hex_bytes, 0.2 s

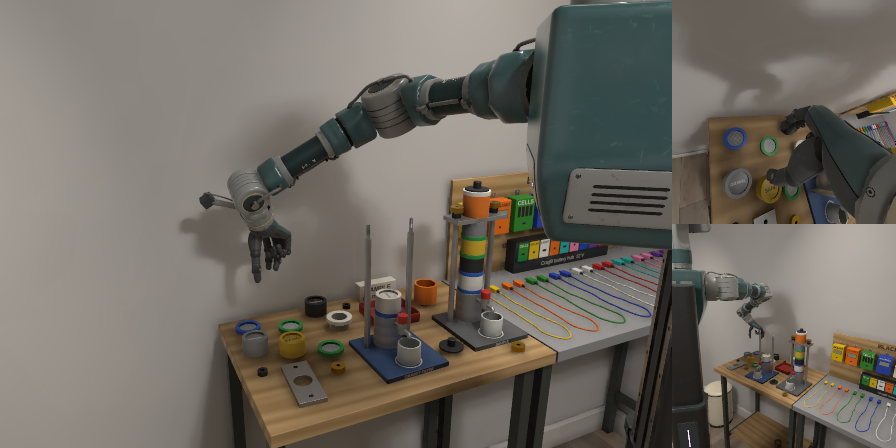R -161 425 1058, -1 100 -6, 26 6 96, 67, tips 14 6 124, 24 88 125, 6 88 125, -10 41 66, -21 39 60. Base. Camera 595, 0 29 96, 100 1 0

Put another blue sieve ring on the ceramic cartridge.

8008008008008008004C48008008008008008008008008008008008008008008009119328A4
